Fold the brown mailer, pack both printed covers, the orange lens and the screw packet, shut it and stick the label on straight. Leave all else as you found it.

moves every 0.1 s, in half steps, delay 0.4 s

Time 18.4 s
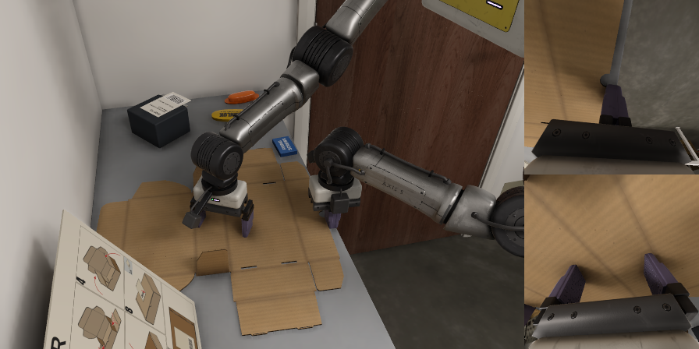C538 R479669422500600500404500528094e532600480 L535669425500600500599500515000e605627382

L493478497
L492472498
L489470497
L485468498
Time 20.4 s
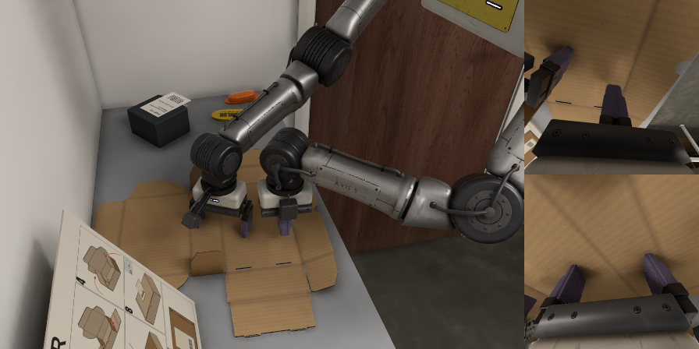C538 R478669422500600500404500528094e532600480 L510662413500600500599500514000e586620382

L506502501
hold
L506502501
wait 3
L519486512
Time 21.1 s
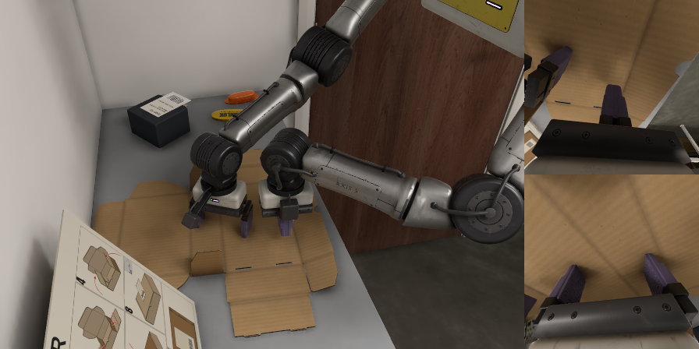C538 R478669422500600500404500528094e532600480 L510662413500600500599501515000e586620382

L541474524
L568486531
L588506532
L594516534
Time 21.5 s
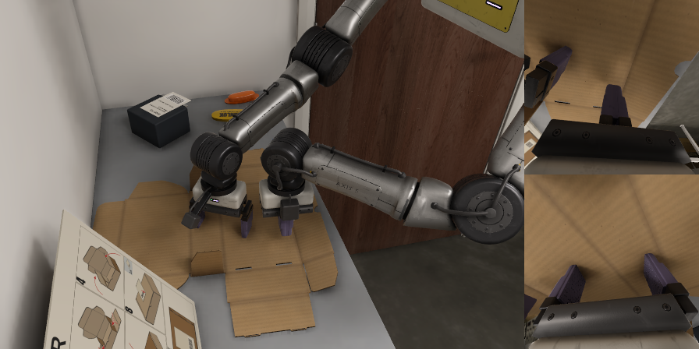C538 R478669422500600500404500528094e532600480 L511662413500600500599500515000e586620382

L584516530
L559522523
L532530513
L511532507
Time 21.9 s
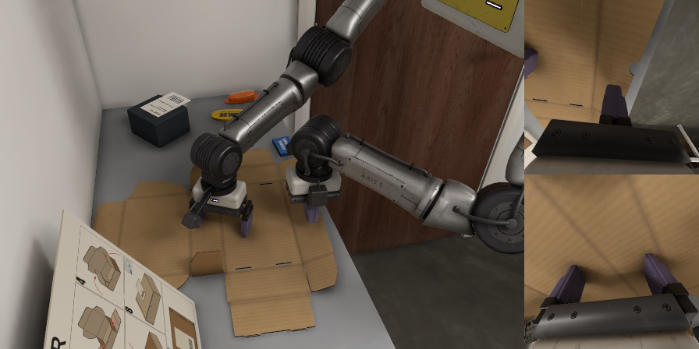C538 R478669422500600500404500528094e532600480 L526660420499600500599501515000e595624381

L502532503
L499526503
L501520502
L503510501
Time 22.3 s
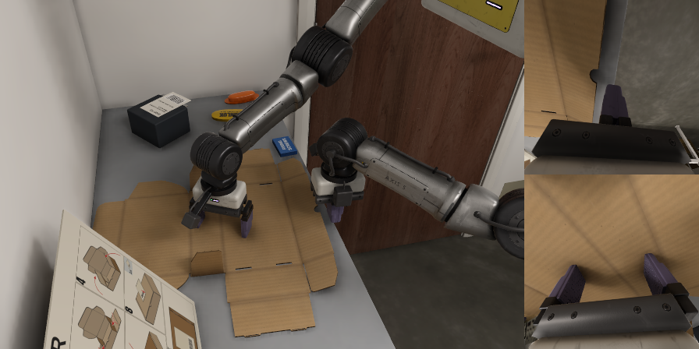C538 R478669422500600500404500528094e532600480 L536665424499600499599501515000e605627381

hold
hold
L500504500
L494504499
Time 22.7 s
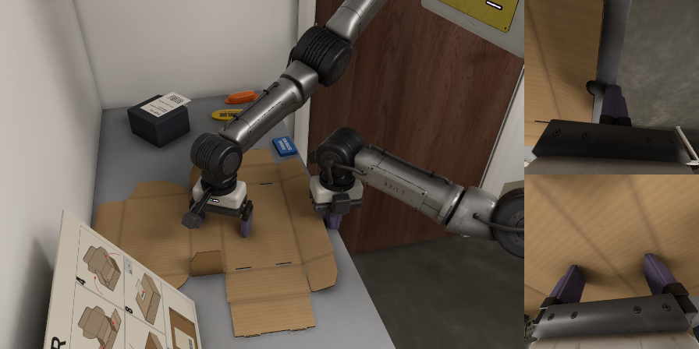C538 R478669422500600500404500528094e532600480 L536669424500600500599500514000e606628382

L492504498
L489504497500500500500
L489504497
L489504497
L494500499
L498496501
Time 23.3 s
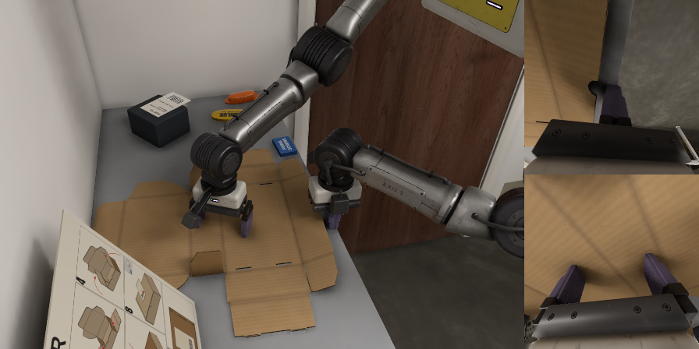C538 R478669422500600500404500528094e532600480 L535669424500600500599500514000e605627382

L498492501
L498486501
L500480500
L500476500
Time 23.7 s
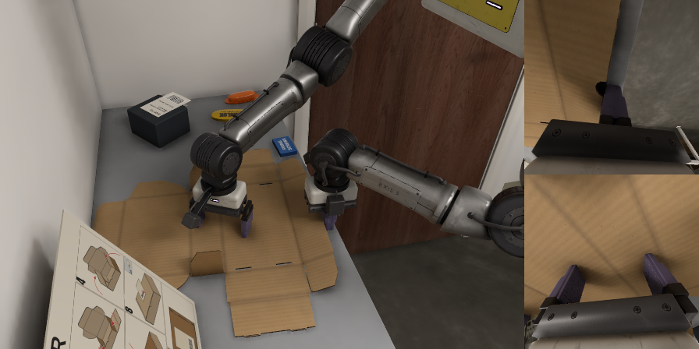C538 R478669422500600500404500528094e532600480 L533669424500600500599500514000e603627382

L497476499
L493474500
L479470497e481494507
L465466493
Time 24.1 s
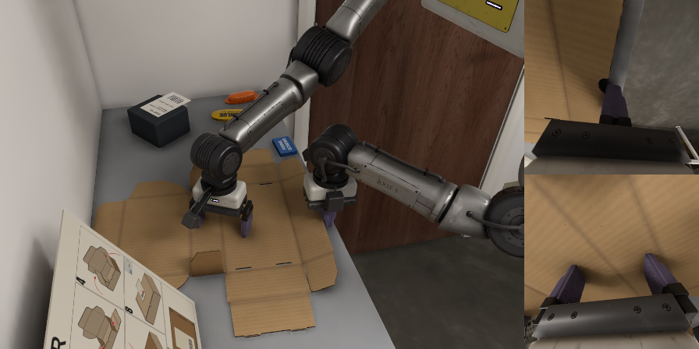C538 R478669422500600500404500528094e532600480 L532666424500600500599500514000e602627382

L452474487
L441484477
L438500468
L445512464
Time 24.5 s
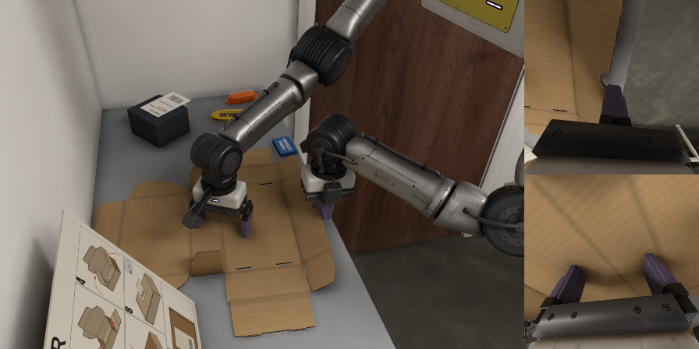C538 R478669422500600500404500528094e532600479 L530661424500600500599500514000e600626382

L453518466
L456522466
L467526469
L478526476
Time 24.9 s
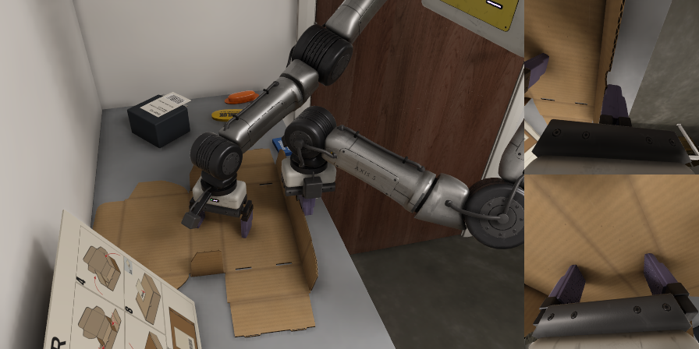C538 R478669422500600500404500528094e532600479 L520656420500600500599500514000e591622382

L489518486
hold
hold
hold
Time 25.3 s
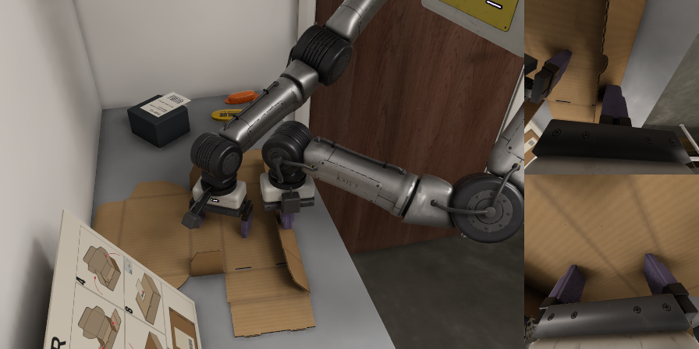C538 R478669422500600500404500528094e532600479 L510660414500600501599500514000e586619382

hold
hold
hold
hold
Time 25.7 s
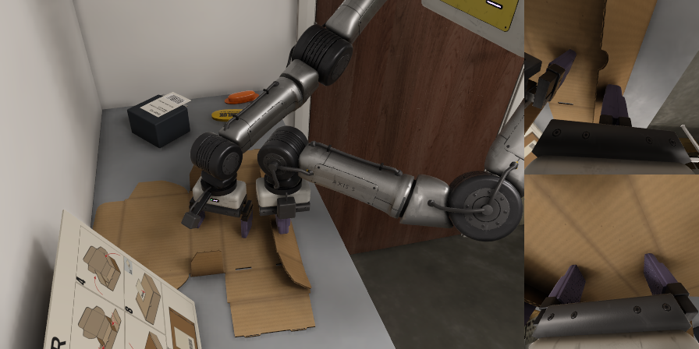C538 R478669422500600500404500528094e532600479 L509661414500600501599500514000e585619383

hold
hold
L518490491
L539474495
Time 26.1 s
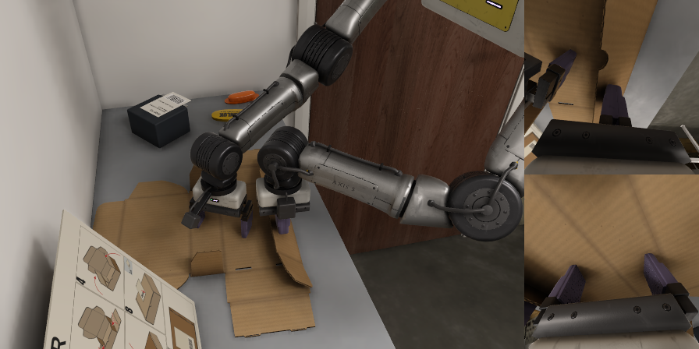C538 R478669422500600500404500528094e532600479 L509661414500600501599500514000e585619383

L563478496
L580490495499500498540
L585502473499500498540
L579512449500500500540
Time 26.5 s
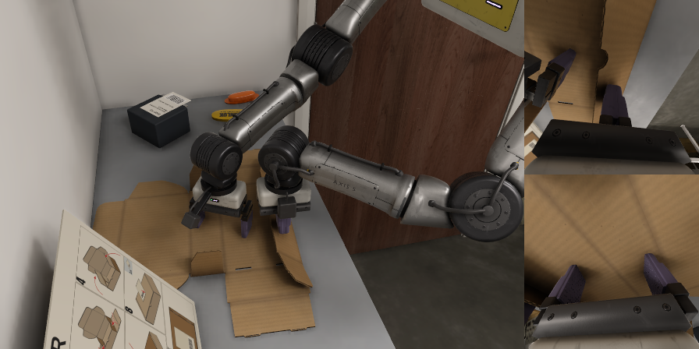C538 R478669422500600500404500528094e532600479 L510660413500600501599500514000e586619382

L565516427500500500540
L549516416499500498540e563488449
L539516408499500498540
L529514414502500499540
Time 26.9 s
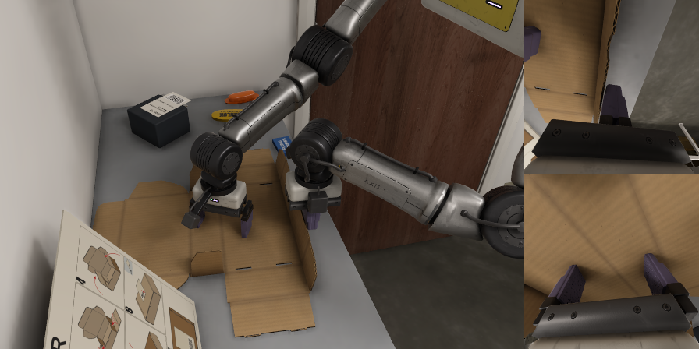C538 R478669422500600500404500528094e532600479 L525657411500600500599500514000e598622375

L493510439502500499532
L451506474
L431500510
L437500534
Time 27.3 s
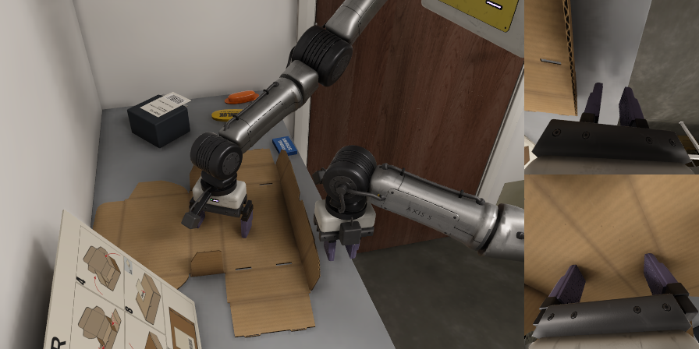C538 R478669422500600500404500528094e532600480 L536660393500600499599500514034e612619363

L450500557
L466500570498500501491
L483500567
L495502560500502500471
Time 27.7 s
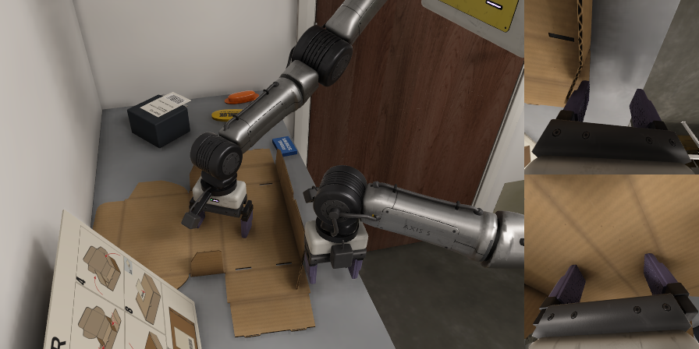C538 R478669422500600500404500528094e532600480 L528661385500600500599500514065e607617362

L497502544
L493502530500500500460
L490502518500500500460
L491502512500500500463
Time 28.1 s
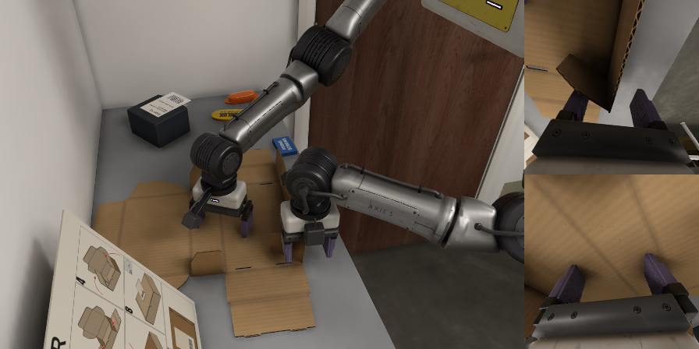C538 R478669422500600500404500528094e532600479 L520661398500600500599500514064e597619371

L495500508
hold
hold
hold
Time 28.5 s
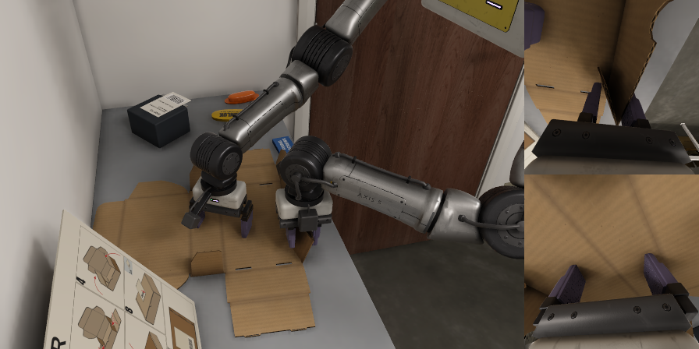C538 R478669422500600500404500528094e532600480 L518661405500600500599500514028e594620375

R508492509
R509462515500504500462
R512434523500514500500
R511430533500528500500 L500500500502500499500
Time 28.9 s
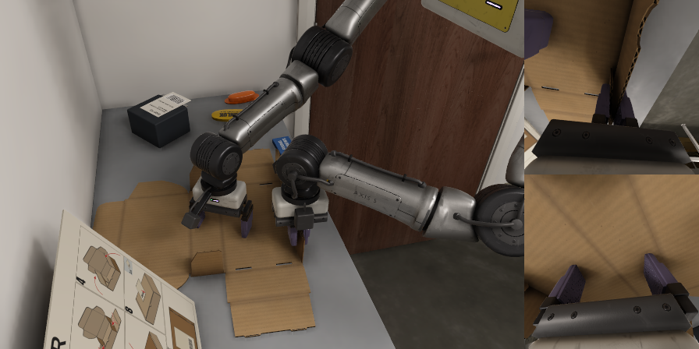C538 R478669422500600500404500528094e532600480 L516661406499600499599501514010e593620376

R516446544500544500500
R521464553502556499500 L500502500
R524474554502560499500
R521476553500560500500
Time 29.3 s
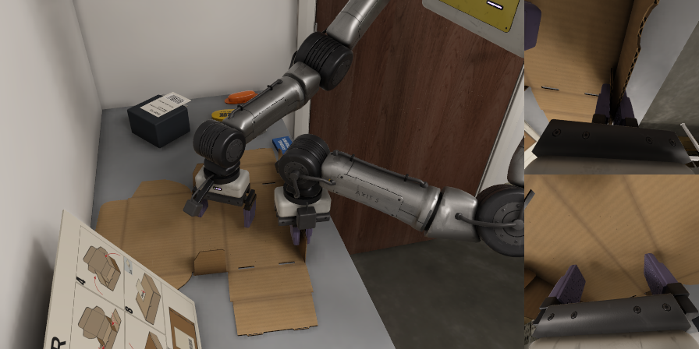C538 R480661425500600500405500533094e533606486 L517661407500600499599500514010e593620376

R521476553500560500500
R523478552502560499500e532528525
R526482550502560499500
R527486544502558499500
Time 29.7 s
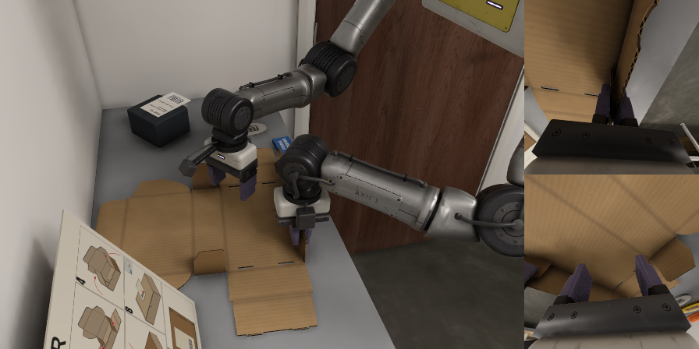C538 R484652435500600500424500566065e539616495 L517661406500600500599500514010e593620376

R529492536502552499500
R527494528500548500500e529520513
R527498528500548500500e488512561
R532502532502552499500e465506592
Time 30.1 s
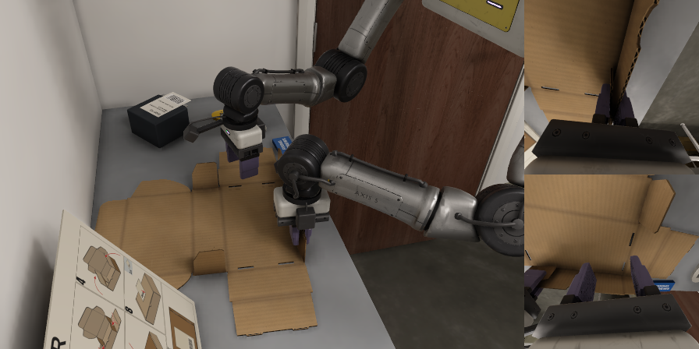C538 R489647446500600500461500592056e547622500 L517661406500600500599500514010e593620376

R534502536502556499500e472502588
R539504532499558498500e489504573
R541504531499558498500e497504563
R539502532499558498500e500502557
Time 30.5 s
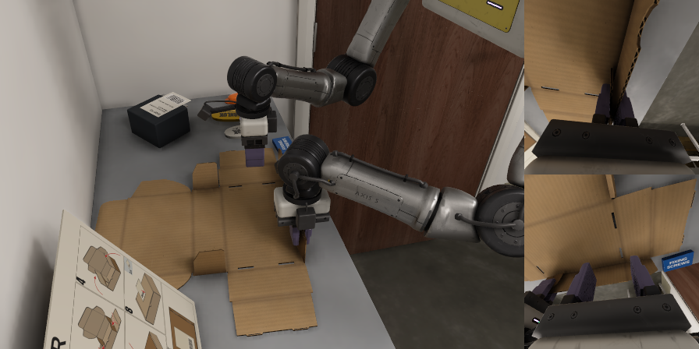C538 R496645453500600500498500600056e551627506 L517661406500600499599500514010e593620376

R538502531500560500500e505502553
R538504531500560500500e509502549
R538504531499558498500e511504548
R537502533499558498500e513504544
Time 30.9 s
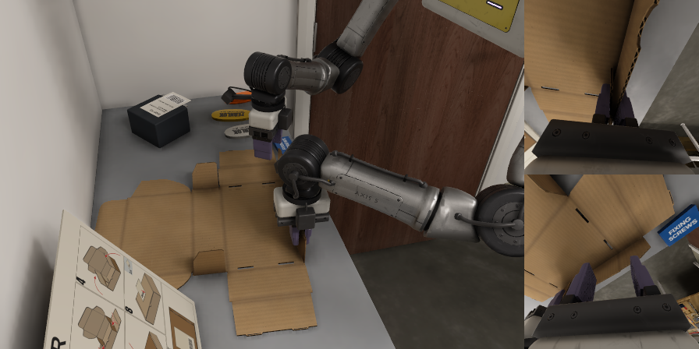C538 R504646460500600500540500591056e547627523 L517661406500600500599500514010e593620376

R539502532502560499500e516504542
R538504531502558499500e521502538
R534514528500552500500e529506536
R533540522500542500500e542512530
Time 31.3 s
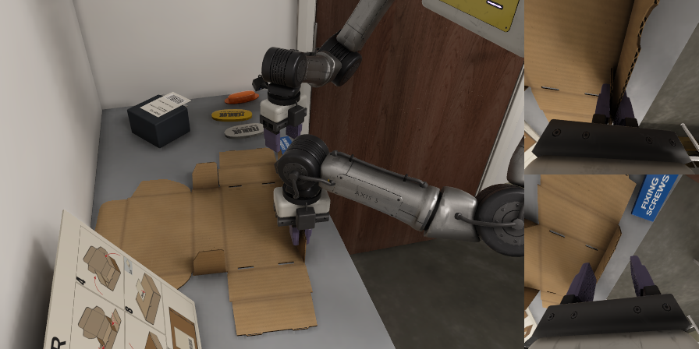C538 R512646467500600500576500565056e549628534 L517661406500600500599500514010e593620376

R520560518500530500504e541514521
R494564509e523506511
R465552496500502500510e497500495
R443528476e470494471
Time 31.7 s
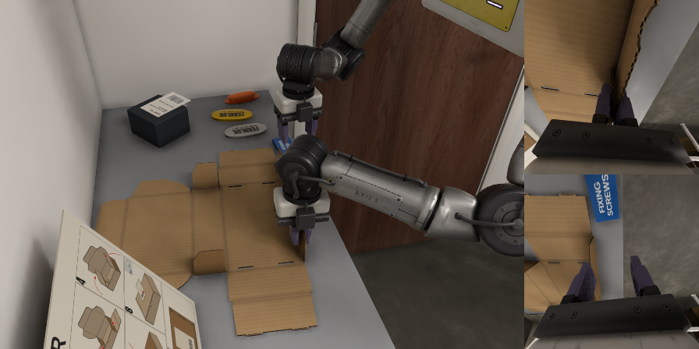C538 R520647474500600500596500527056e554629543 L517661406500600500599500514010e593620376

R442512456e460494450
R457512435e462494432
R475510426502500496491e470494425
R495508428e483496431
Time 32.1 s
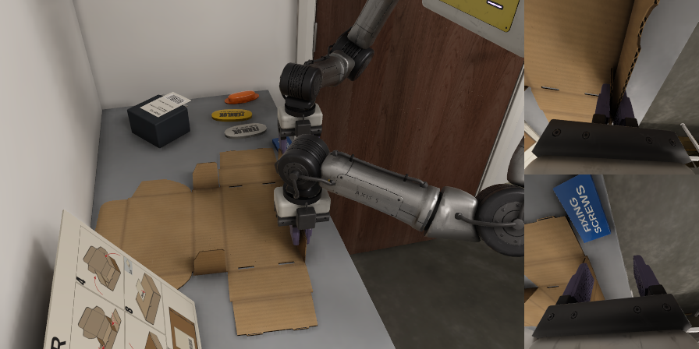C538 R519660476500600500599500514065e559630545 L517661406500600499599500514010e593620376

R508500434500500500471e492498441
R511498449500500500500
R508498464500500500460
R501498476500500500460
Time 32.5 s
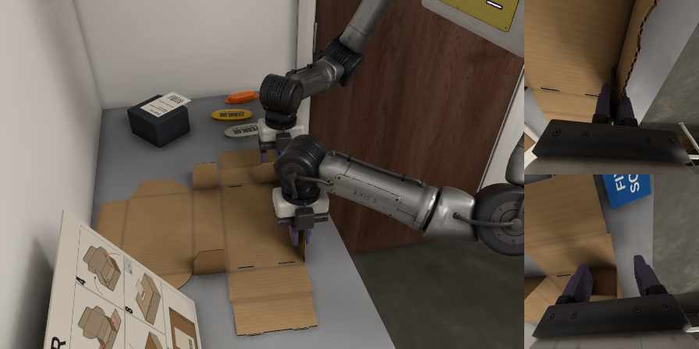C538 R509661463500600500599500514066e551629532 L517661406500600500599500514010e592620376

R499500484500500500460
R497500492500500500464
hold
R500500500
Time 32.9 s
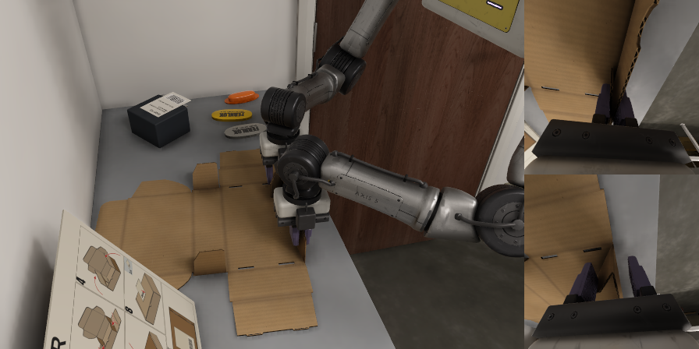C538 R511661452500600500599500514045e550629522 L517661406500600500599500514010e593620376

hold
R498498501500500500534
R497492499
R494488499
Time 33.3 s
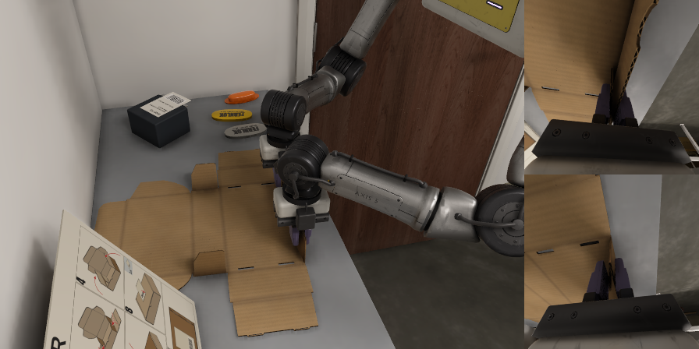C538 R511661449500600500599500514011e550628520 L517661406500600500599500515010e593620376

R494484499
R494472499497500499500
R497452502
R496442500498494501540
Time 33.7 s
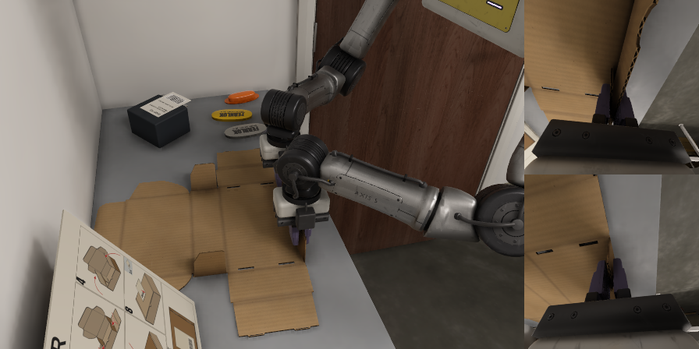C538 R510661450500600501599500514010e549628520 L517661406500600500599500515010e593620376

R492450495500476500540
R488468491502460499540e461478501
R483486487500448500540e455474504
R482498486500444500500
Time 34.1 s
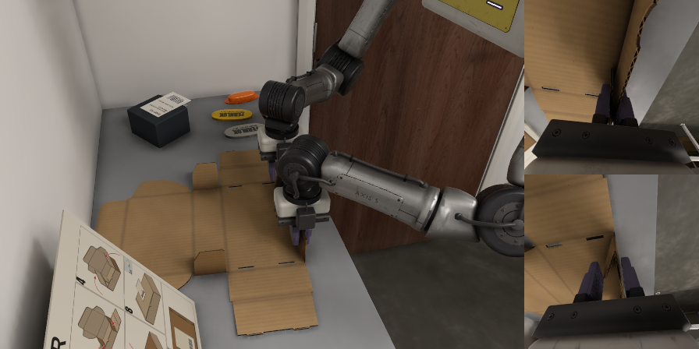C538 R510654450500600500599500514036e548627519 L517661406500600500599500514010e593620376

R482502486500442500500
R481502484499442498500
R482500486499442498500
R482502483500442500500
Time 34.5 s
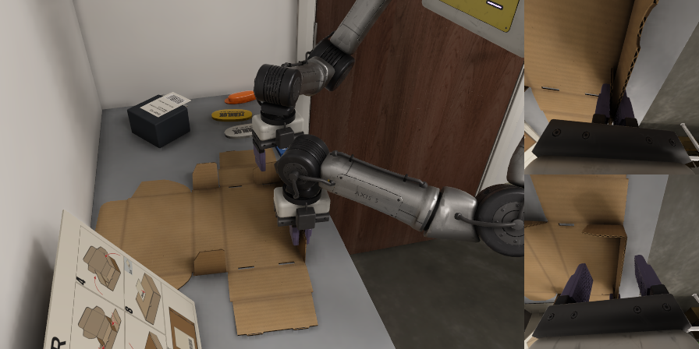C538 R507647448500600500592500540072e540623519 L517661406500600500599500514010e593620376

R483506480500442500500
R484510474500442500500
R486514469500440500500
R490520464500442500500e477474474
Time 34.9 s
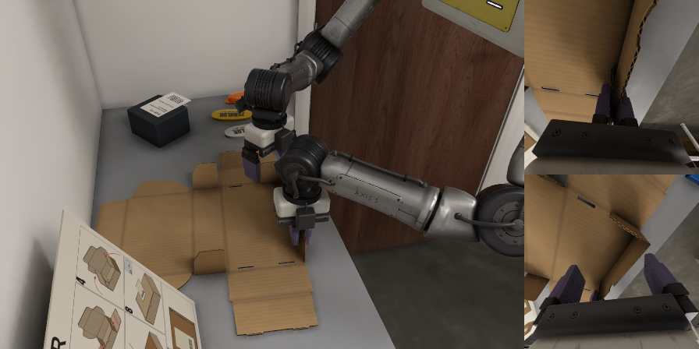C538 R503647444501600500565500576094e533618518 L517661406500600500599500514010e593620376

R490522461498446501500
R492526465498452501500
R496532474500466500500
R497538483500480500500
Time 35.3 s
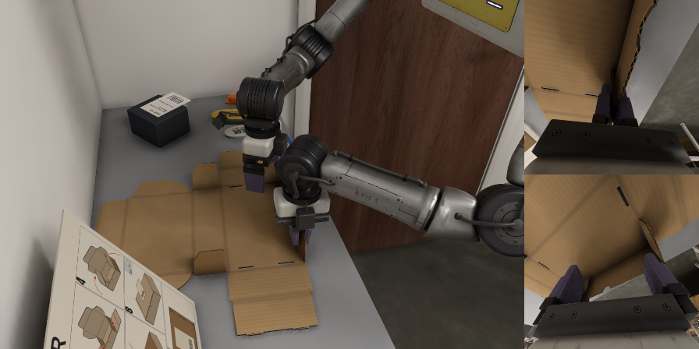C538 R499649439501600501526499597094e527613515 L517661406500600500599500514010e593620376

R499544494500490500500
R500548500 L500498500500500500534
R502548499 L497492499
R502540499 L494488499
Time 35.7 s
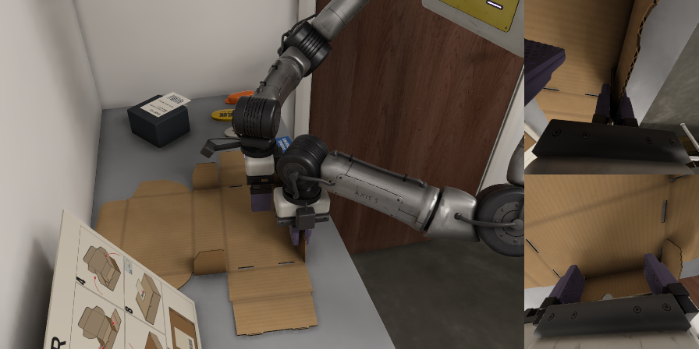C538 R498655432500600501491499600094e525609508 L517661406500600500599500514010e593620376

R500528500 L494486499
R498518501 L496478500
R500516500 L497454499
R499520503 L493442493503494501465
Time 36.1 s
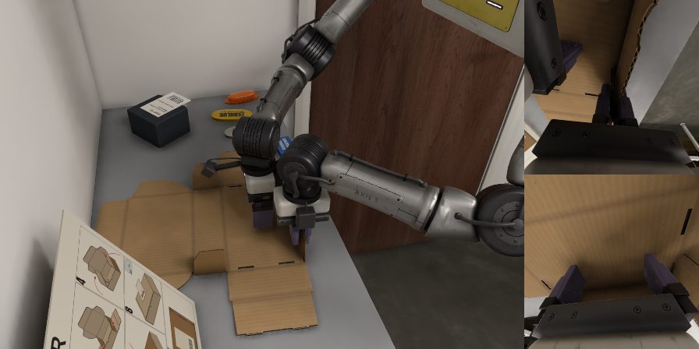C538 R498665431500600501486499599094e527610506 L517661406500600499599500514010e592620376

L480448479505476504500e488496500
L467464469505460509500e491500508
L458482462506450510500e490502511
L453494458509444511500
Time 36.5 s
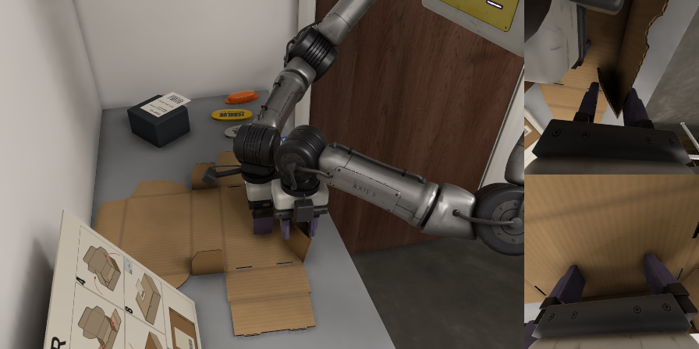C538 R497669430500600500486500599094e528611505 L516655406500600500599500514044e591618375

R501520502 L453498458509442511500
L448496462507442512500
L441496469507444512500
L431496477507444512500
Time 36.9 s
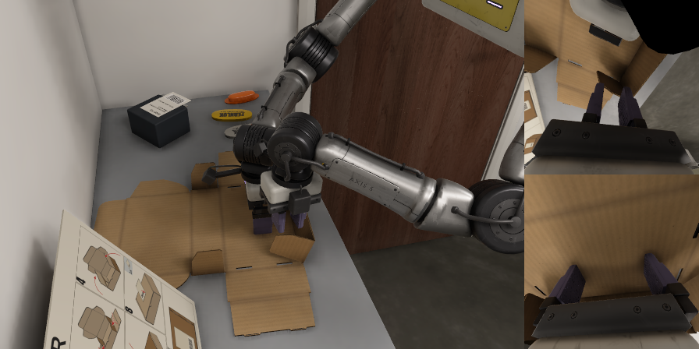C538 R497669430500600500486500599094e528611505 L509646400494600503592504539021e589618376

L422496485507442512500
L418498489507442515500
L415498492507442515500
L418498492507444512500
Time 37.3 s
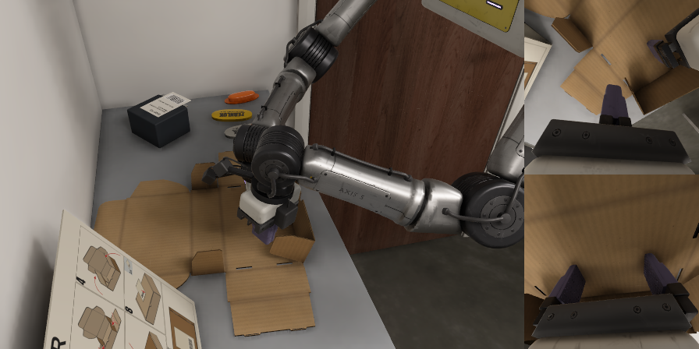C538 R497669430500600500486500599094e528611505 L498646392484599505566506575000e584617380

L419496494507446512500
L428502493505450511500
L445518494504464510500
L465532496501478506500
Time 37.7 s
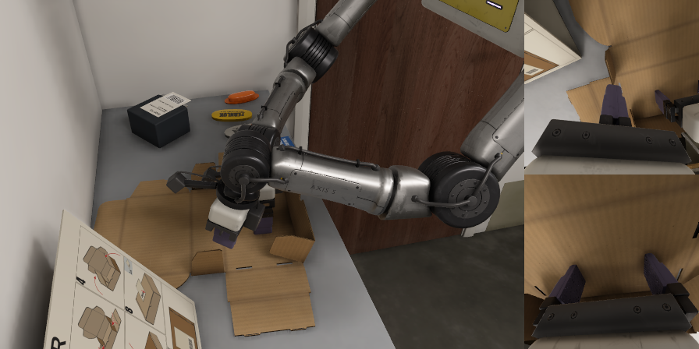C538 R497669430500600500486500599094e528611505 L480646390474596502527505596000e573613388

L489538497499490503500
L503532501
L506520499500500500500
hold
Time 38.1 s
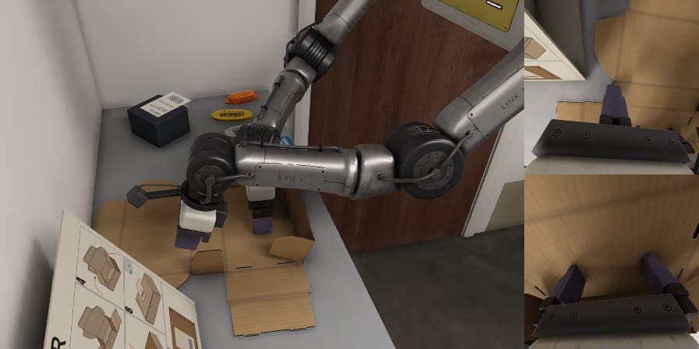C538 R497669430500600500486500599094e528611505 L464647389467594497491500600000e561605395

hold
hold
hold
hold
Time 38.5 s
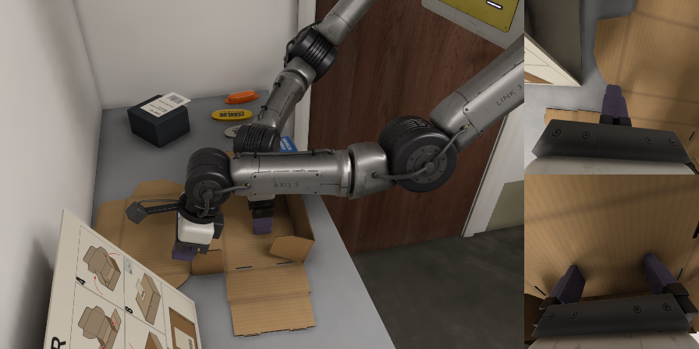C538 R497669430500600500486500599094e528611505 L463654389466594495486500599000e560604397

L501500497
hold
L501498497
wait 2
L515494502
L530486507
L540484508
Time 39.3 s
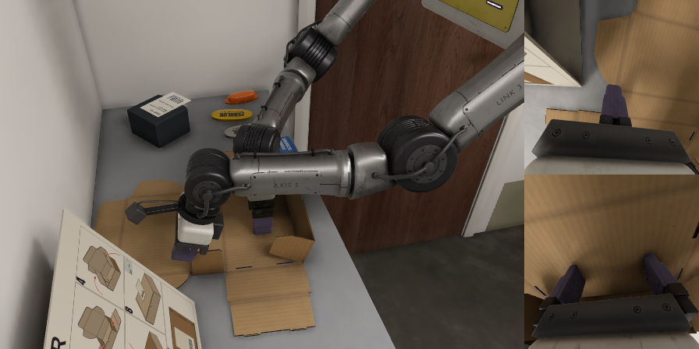C538 R497669430500600500486500599094e528611505 L463654388466594495486500599000e560604397

L547486508
L552494508
L554502507
L555510509
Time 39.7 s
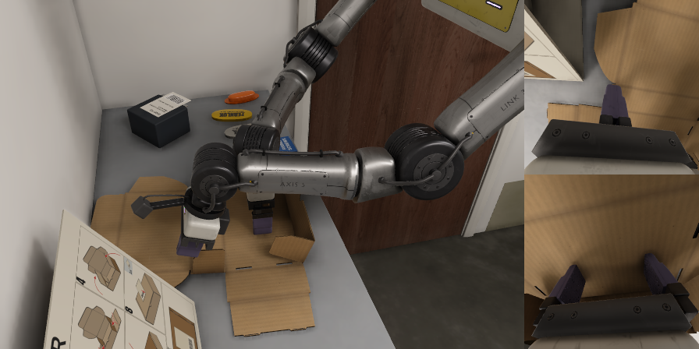C538 R497669430500600500486500599094e528611505 L466651389466594495486500599000e563608396

L556516510
L553522510
L551528511
L547534511
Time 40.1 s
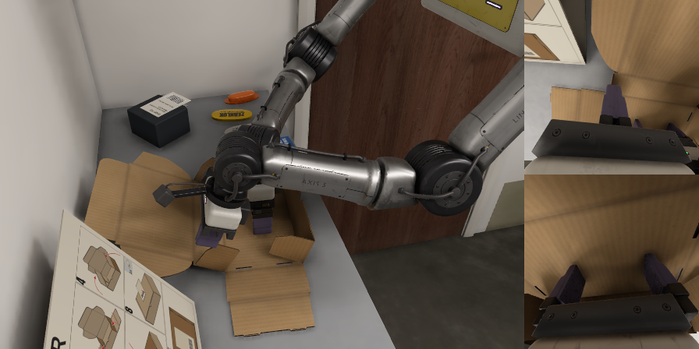C538 R497669430500600500486500599094e528611505 L475647391465594495487500599000e572615395

L541538510
L533538508
L526536508
L512524504
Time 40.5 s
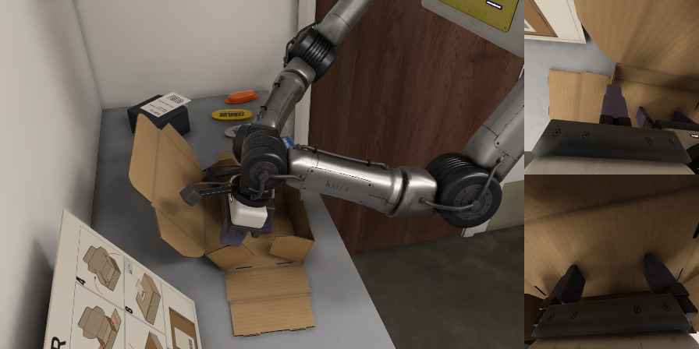C538 R497669430500600500486500599094e528611505 L486649392466594495487500599000e581621394

hold
hold
R501494502500500500460
R501464502500500500460
